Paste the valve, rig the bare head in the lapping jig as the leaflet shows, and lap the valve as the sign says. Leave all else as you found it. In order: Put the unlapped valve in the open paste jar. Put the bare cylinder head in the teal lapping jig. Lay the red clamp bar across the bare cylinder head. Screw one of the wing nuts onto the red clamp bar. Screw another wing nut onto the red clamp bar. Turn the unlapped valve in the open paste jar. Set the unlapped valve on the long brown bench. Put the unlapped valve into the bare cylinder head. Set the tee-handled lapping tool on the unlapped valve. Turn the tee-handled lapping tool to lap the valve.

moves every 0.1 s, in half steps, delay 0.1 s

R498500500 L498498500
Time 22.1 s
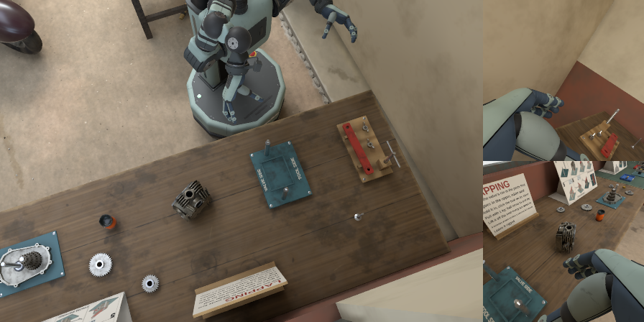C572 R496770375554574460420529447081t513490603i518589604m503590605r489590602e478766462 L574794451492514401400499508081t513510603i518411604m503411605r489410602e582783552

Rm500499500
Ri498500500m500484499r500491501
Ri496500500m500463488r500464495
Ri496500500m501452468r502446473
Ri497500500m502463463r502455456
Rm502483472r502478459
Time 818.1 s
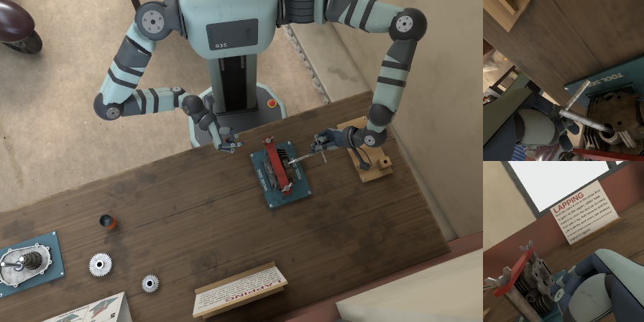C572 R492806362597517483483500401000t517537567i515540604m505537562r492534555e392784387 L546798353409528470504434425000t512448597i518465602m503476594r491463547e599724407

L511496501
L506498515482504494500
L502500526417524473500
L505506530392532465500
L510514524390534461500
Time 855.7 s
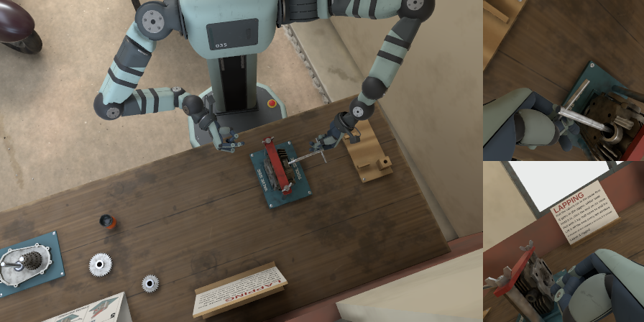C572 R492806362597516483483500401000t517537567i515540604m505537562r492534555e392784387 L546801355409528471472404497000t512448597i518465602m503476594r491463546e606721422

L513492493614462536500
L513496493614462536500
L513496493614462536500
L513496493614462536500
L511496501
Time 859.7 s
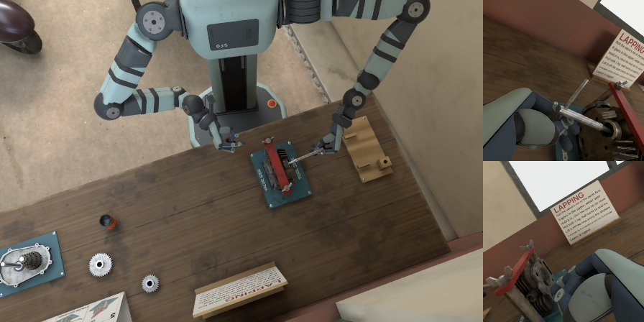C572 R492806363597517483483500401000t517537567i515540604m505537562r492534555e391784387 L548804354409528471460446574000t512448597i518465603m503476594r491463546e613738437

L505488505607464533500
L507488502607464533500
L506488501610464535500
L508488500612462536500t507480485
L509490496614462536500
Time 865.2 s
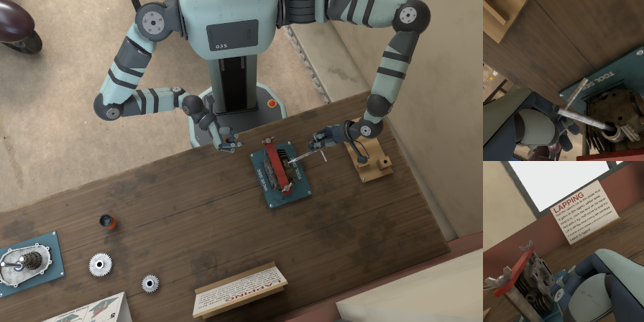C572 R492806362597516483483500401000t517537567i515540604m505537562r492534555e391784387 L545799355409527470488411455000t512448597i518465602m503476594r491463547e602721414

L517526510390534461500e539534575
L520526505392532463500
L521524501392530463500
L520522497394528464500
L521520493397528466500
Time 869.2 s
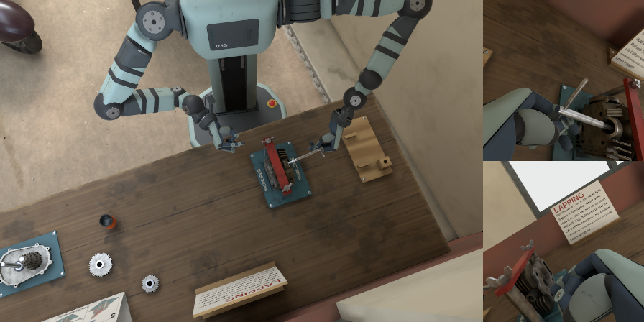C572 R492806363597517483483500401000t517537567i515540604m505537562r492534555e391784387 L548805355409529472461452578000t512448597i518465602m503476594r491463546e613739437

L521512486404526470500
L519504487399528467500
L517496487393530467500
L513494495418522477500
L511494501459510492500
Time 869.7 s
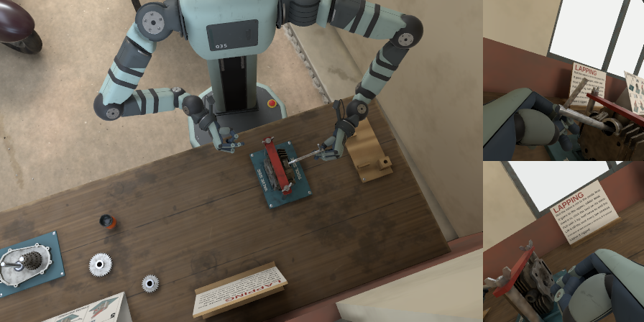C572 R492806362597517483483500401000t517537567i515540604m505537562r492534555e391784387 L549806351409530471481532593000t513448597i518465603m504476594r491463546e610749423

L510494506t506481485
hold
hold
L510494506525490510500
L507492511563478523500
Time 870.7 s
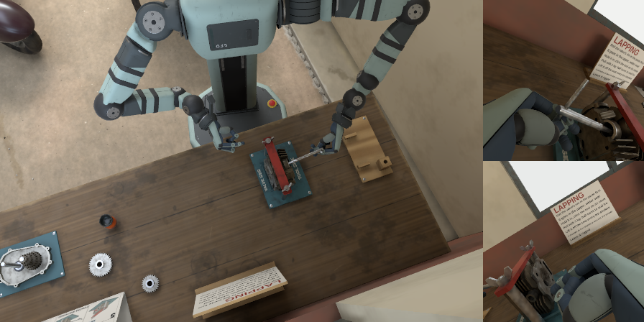C572 R492806363597517483483500401000t517537567i515540604m505537562r492534555e391784387 L548804354409528471461459582000t512448597i518465603m504476594r491463546e613741436

L503488505605466534500
L505488503608464535500
L507488502610462535500
L508488500611462534500
L510490498614462536500
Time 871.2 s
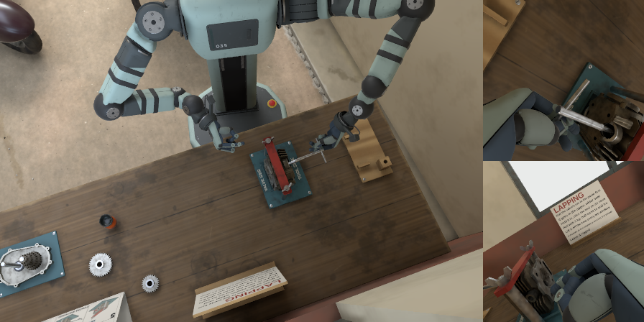C572 R492806363597516483483500401000t517537567i515540604m505537562r492534555e391784387 L546801355409528470473404491000t512448597i518465602m503476594r491463546e605720421

L511492495614462538500
L513494493614462536500
L513496493614462536500
L513496493614462536500
L513496493608464535500
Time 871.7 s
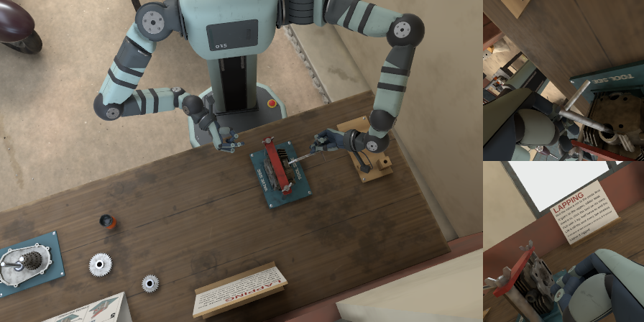C572 R492806362597517483483500401000t517537567i515540604m505537562r492534555e391784387 L546797352409528470515456412000t512448597i518465602m503476594r491463547e599729404

L509498504543486514500
L505498519459512485500
L503502528406528468500
L505510530390532463500e514426556
L510516524388534462500e520450565
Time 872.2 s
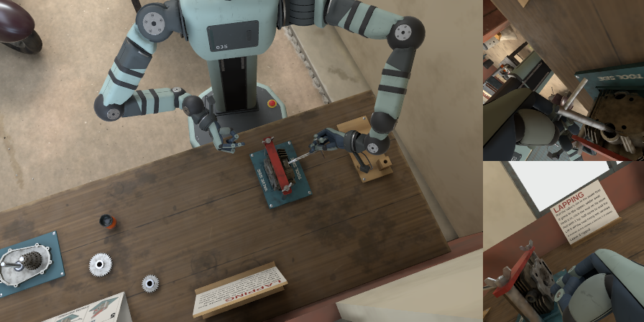C572 R492806362597516483483500401000t517537567i515540604m505537562r492534555e391784387 L545798354409528469503431428000t512448597i518465602m503476594r491463546e600723409

L513520519390534461500e528474571
L516522515390534461500
L517524512390534461500
L518526508390532461500
L519526503392530463500
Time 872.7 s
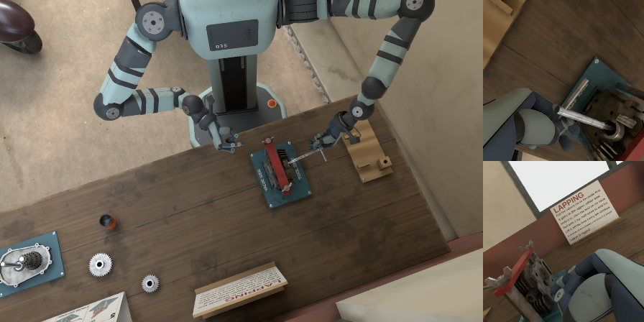C572 R492806362597516483483500401000t517537567i515540604m505537562r492534555e391784387 L546802356408528471468406512000t512448597i518465602m503476594r491463547e606722424

L520522497394530464500
L521520493397530466500
L522518490401528467500
L522514488404526468500
L521508486404526468500
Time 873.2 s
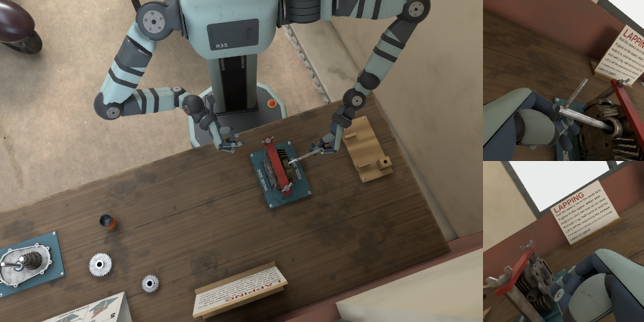C572 R492806363597517483483500401000t517537567i515540604m505537562r492534555e391784387 L548805354409529472463467587000t512448597i518465602m503476594r491463546e613740436

L519500487397528468500
L514494490409526473500
L511492501477504498500
L505490513548482521500
L503488520584470531500
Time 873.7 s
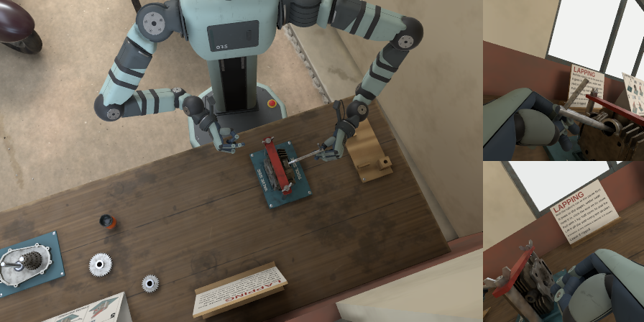C572 R492806362597517484483500401000t517537567i515540604m505537562r492534555e391784387 L549806351409530471476520595000t512448597i518465602m503476594r491463546e610749423

Re500498498 L502490518591468533500e517460584
L503492512595468534500e506466558
L502492510601468535500e497452513
L504490507606466536500e487426470
L505486505608464535500e475412442
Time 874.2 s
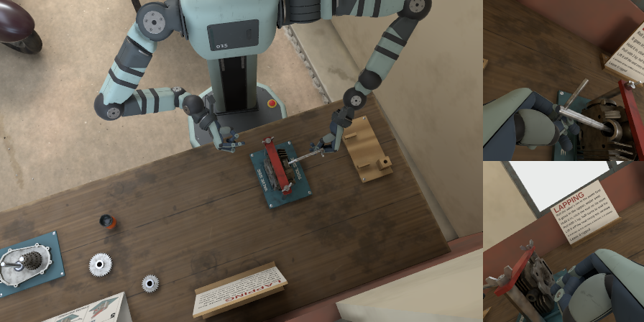C572 R492806362597517483483500401000t517537567i515540604m505537562r492534555e391784387 L547804355409528471460437566000t512448597i518465602m503476594r491463546e613738437

L507488502607464533500e463418427
L506488501610464535500e458438422
L508488498612462536500e461464425
L509490496614462536500e465494424
L511492495614462536500e472520429
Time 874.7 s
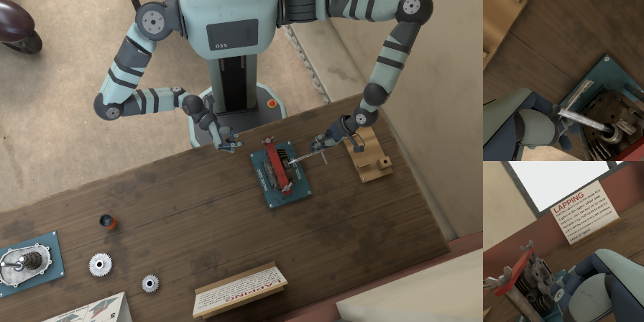C572 R492806363597517483483500401000t517537567i515540604m505537562r492534555e391784387 L546799354409528471484408463000t512448597i518465602m503476594r491463546e602720415

L513494493614462536500e477544433
L513496493614462536500e486568442
L513496493614462536500
L512496497589470527500
L507498511509496504500
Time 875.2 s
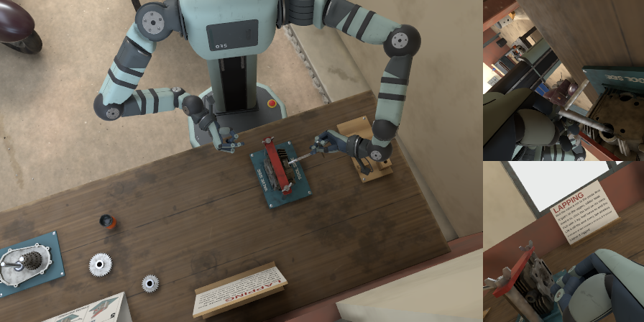C572 R492806362597517483483500401000t517537567i515540604m505537562r492534555e391784387 L546797351409528470524478406000t512448597i518465602m503476594r491463546e598735402

L504500524433520477500
L503506530396530464500
L507512527390532461500
L512518522390534461500
L515522517390534461500
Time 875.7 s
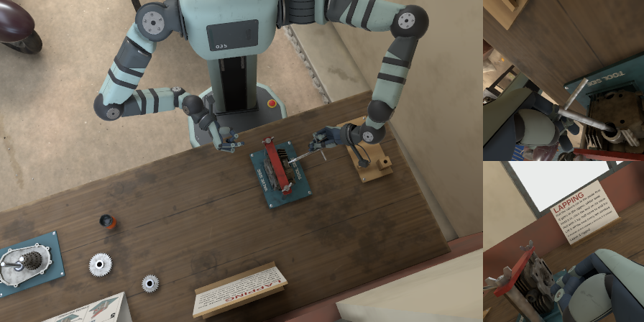C572 R492806363597516484483500401000t517537567i515540604m505537562r492534555e391784387 L545799355409528470491414450000t512448597i518465602m503476594r491463547e602720414

L518524514390534461500
L519524510390534461500e540540577
L520524505392532463500e542568580
L521524501392530465500e538588579
L519522495395530466500e529592567
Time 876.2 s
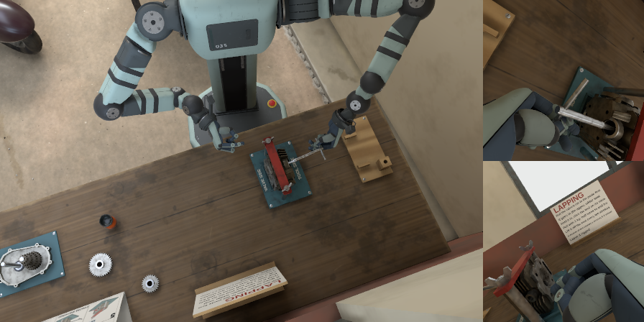C572 R492806362597517483483500401000t517537567i515540604m505537562r492534555e391784387 L546803356408528471462416539000t512448597i518465602m503476594r491463546e609726429

L521520493399528465500
L522516488401526467500
L521512486404524468500
L521506486402526469500
L517498487395530466500
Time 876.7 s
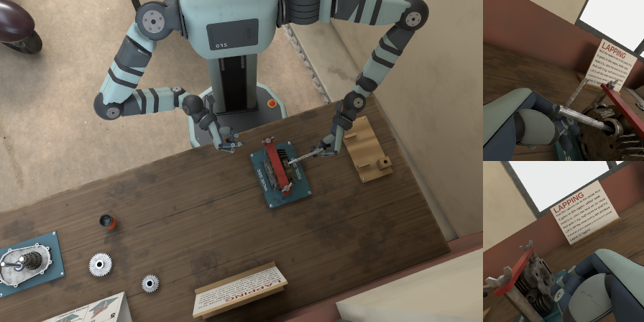C572 R492806362597517483483500401000t517537567i515540604m505537562r492534555e391784387 L549806353409530471467491594000t512448597i518465602m503476594r491463546e612743432

L510496491411526475500
L501498498450514488500
L494500499t506481486
L485502499
L484502500
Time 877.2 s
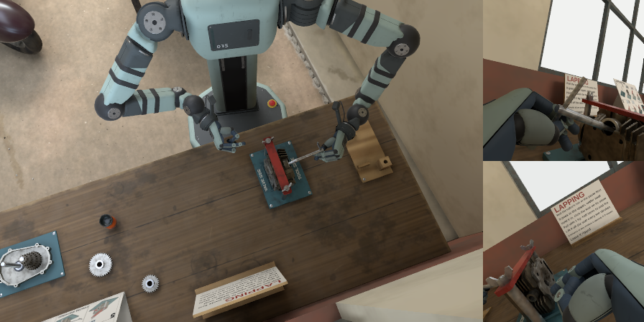C572 R493806363597517484483500401000t517537567i515540604m505537562r492534555e392784387 L549806350410530469483541590000t512447597i518465602m504476594r491464546e608753419

L485502499
hold
hold
hold
L501496504
L510494506
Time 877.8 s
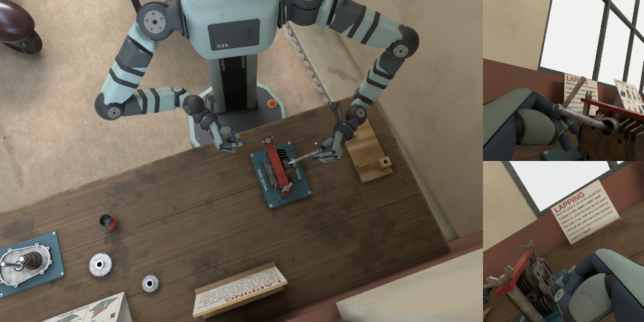C572 R493806363597517483483500401000t517537567i515540604m505537562r492534555e391784387 L548806350410530469483541590000t512447597i518465602m504476594r491464545e607754418

L514494507
L515492509505498505500
L509492510537488516500
L505490513573476527500
Re499498496 L502490518591470533500e526444590
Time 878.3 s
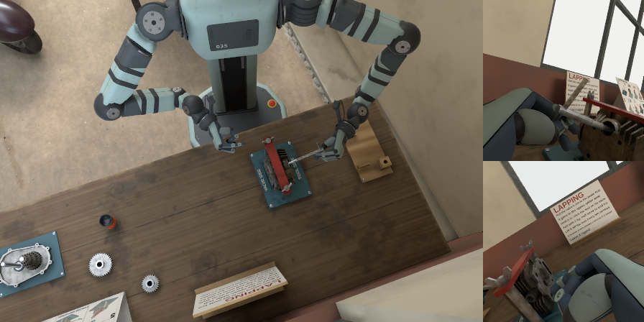C572 R492806362597517483483500401000t517537567i515540604m505537562r492534555e391784387 L549806351409530470479530593000t512448597i518465603m504476594r491463546e609750421

L502490518593470533500
L501492514594470532500
L502490510599468535500
L504490507604466536500
L505488505608464535500
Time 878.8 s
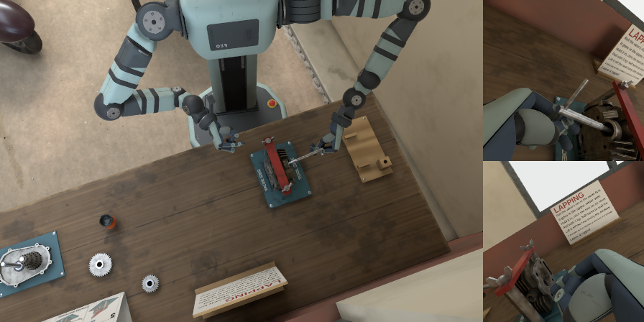C572 R492806363597517483483500401000t517537567i515540604m505537562r492534555e391784387 L548804354409528471460446574000t512448597i518465603m503476594r491463546e613738437

L507488502609464533500
L506488501610464535500
L508488500612462536500
L510490498614462536500t507480485
L511492495614462536500
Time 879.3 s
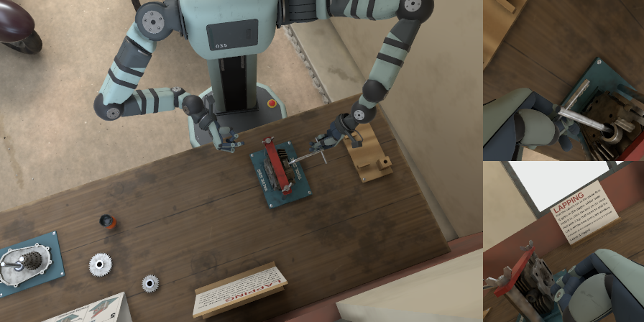C572 R492806363597517483483500401000t517537567i515540604m505537562r492534555e392784387 L546800355409528470480406474000t512448597i518465602m503476594r491463546e602719416

L513494493614462536500
L513496493614462536500
L513496493614462538500
L512496497594468530500
L508498508518494506500
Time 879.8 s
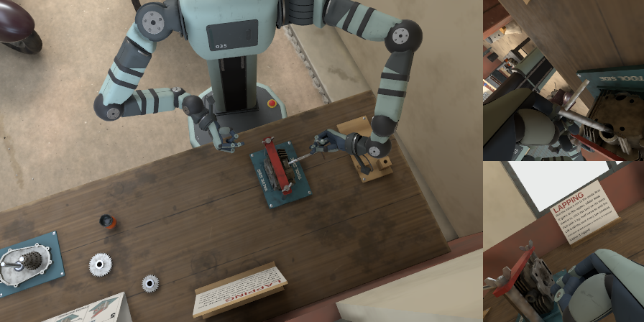C572 R492806362597517483483500401000t517537567i515540604m505537562r492534555e392784387 L546797352409528470518462409000t512448597i518465602m503476594r491463546e599731403

L503500522439518480500
L503504530397530466500
L507512529390532461500e517432562
L512518522390534461500e523456567
L515522519390534461500e528480571
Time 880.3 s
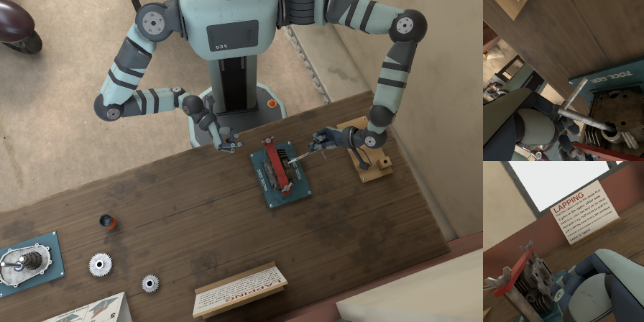C572 R492806362597516483483500401000t517537567i515540604m505537562r492534555e391784387 L545798355409527469501426432000t512448597i518465602m504476594r491463547e601723411

L516524515390534461500e532504572
L517526510390532461500e540534577
L520524505392532463500e539562575
L521524501392530465500e538586577
L521522495394530464500e529594567
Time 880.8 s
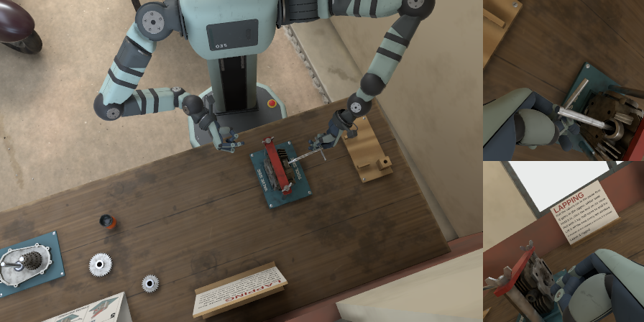C572 R492806363597516484483500401000t517537567i515540604m505537562r492534555e392784387 L546802356408528471464411528000t512448597i518465602m504476594r491463547e609726429

L521520493399528465500e516584539
L522516488401526467500
L522512488404526468500
L521506486402526469500
L517500487395530468500
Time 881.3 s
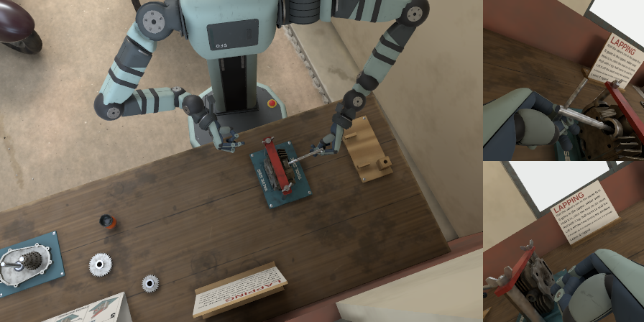C572 R492806363597517483483500401000t517537567i515540604m505537562r492534555e391784387 L548806353409529471465480591000t512448597i518465602m504476594r491463546e612742433

L513494495425520479500
L508490506499496504500
L505488513563476523500
L502488518588470532500
L502490516593470535500e513460577
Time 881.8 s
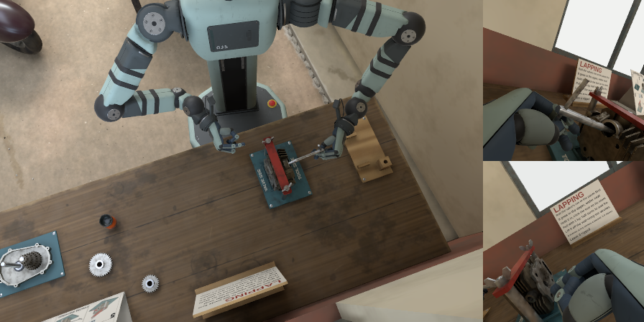C572 R492806362597517483483500401000t517537567i515540604m505537562r492534555e391784387 L549805352409530470468499595000t512448597i518465603m504476594r491463546e612743432

L503492512597468536500e506462548
L504490509601466535500
L504490507605466534500
L505488505608464535500
L507486502610462535500
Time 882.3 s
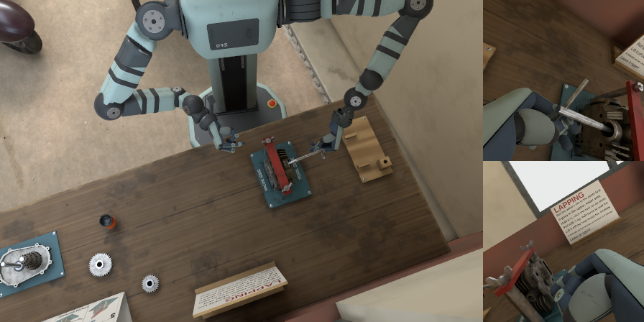C572 R492806362597517483483500401000t517537567i515540604m505537562r492534555e392784387 L547803355408528471461420545000t512448597i518465603m504476594r491463546e610727430

L508488500611462534500
L510490498612462536500
L511490495614462536500
L511494493614462536500
L513496493614462536500
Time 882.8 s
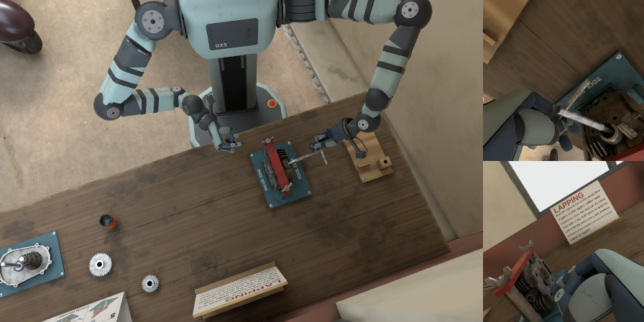C572 R492806363597517483483500401000t517537567i515540604m505537562r492534555e392784387 L546799354409528470487411457000t512448597i518465602m503476594r491463547e602720414

L513496493614462536500
L513496493614462538500
L512498497590470529500
L511500501547484515500
L510500506516494504500
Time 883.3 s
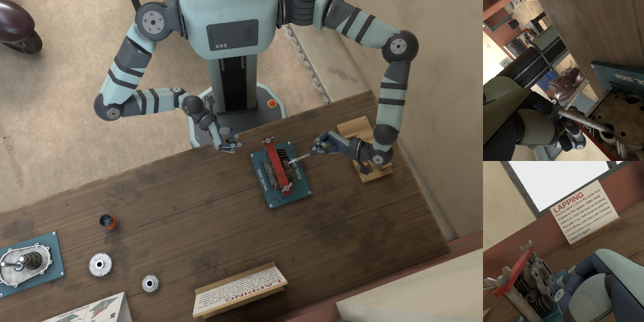C572 R492806362597517483483500401000t517537567i515540604m505537562r492534555e392784387 L546797351409528470526484405000t512448597i518465602m503476594r491463547e598737402

hold
hold
L506500515457512484500
L504500524412526470500
L503504530392532463500
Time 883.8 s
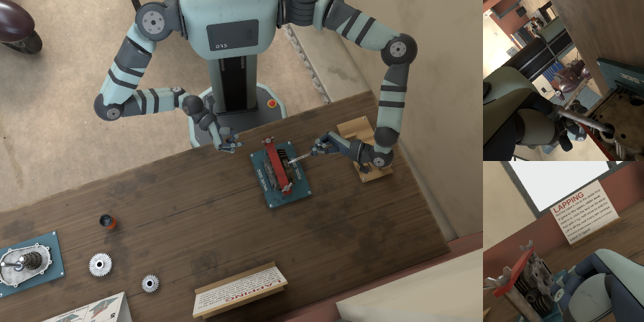C572 R492806362597517483483500401000t517537567i515540604m505537562r492534555e392784387 L546797351409528470525480405000t512448597i518465603m503476594r491463546e599736402

L507512527390534461500e514430558
L512516524390534461500e521454567
L513520519390534461500e526478572
L516524515390534461500e532502572
L517526510390532461500e537530573
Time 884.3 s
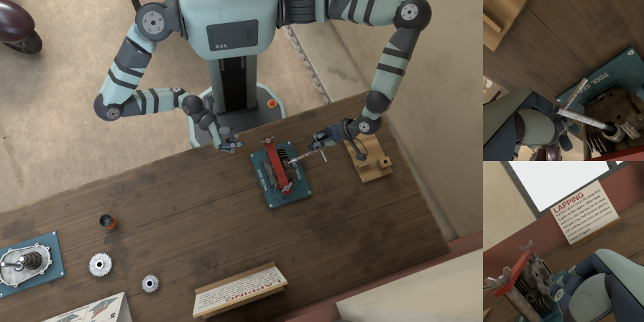C572 R492806362597516483483500401000t517537567i515540604m505537562r492534555e391784387 L545800356408527470480405475000t512448597i518465602m504476594r491463547e605721421

L520526505390532461500e539558575
L521524501392530463500e538584577
L520522497396530464500e532592572
L521520493399528465500e517588543
L522516488399526467500
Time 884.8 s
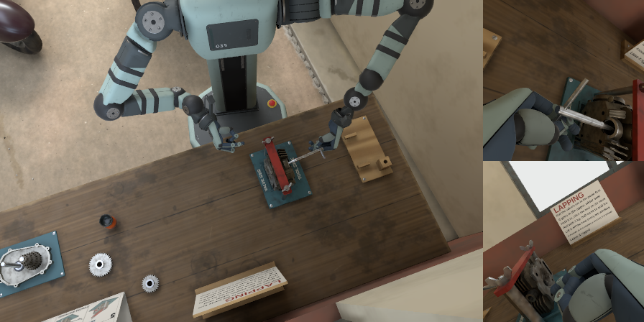C572 R492806363597517483483500401000t517537567i515540604m505537562r492534555e392784387 L547804356408528471460431561000t512448597i518465602m504476594r491463546e612734435

L522514488402526469500
L521508486402528469500
L517500487397530468500
L513494495420522476500
L509490504492498502500
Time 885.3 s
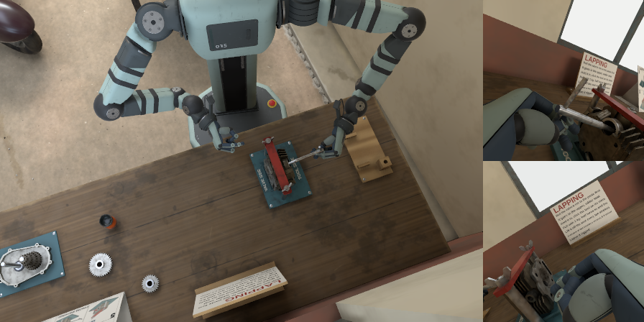C572 R492806362597517483483500401000t517537567i515540604m505537562r492534555e391784387 L549806351409530471475516596000t512448597i518465603m504476594r491463546e610748425

L505490513559478522500
L502488518588470532500
L502490516593468535500e513460579
L503492512595468536500
L502492510601468535500
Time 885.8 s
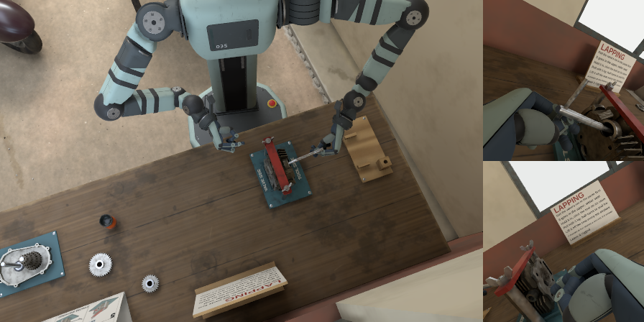C572 R492806363597517483483500401000t517537567i515540604m505537562r492534555e391784387 L548805354409529470463475589000t512448597i518464603m504476594r491463546e613742435

L503488505605466534500
L505486505607464533500
L507488502608462535500
L508488500610462535500
L510488498614462536500
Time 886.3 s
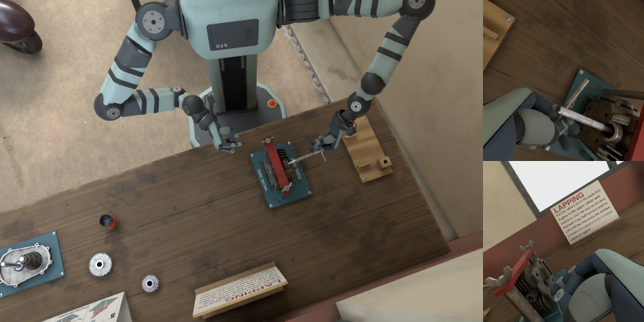C572 R492806362597516483483500401000t517537567i515540604m505537562r492534555e392784387 L547801355409528470468406509000t512448597i518465603m503476594r491463546e606721422

L509492496614462536500
L511494493614462536500
L513496493614462536500
L513496493614462536500
L513496493614462538500
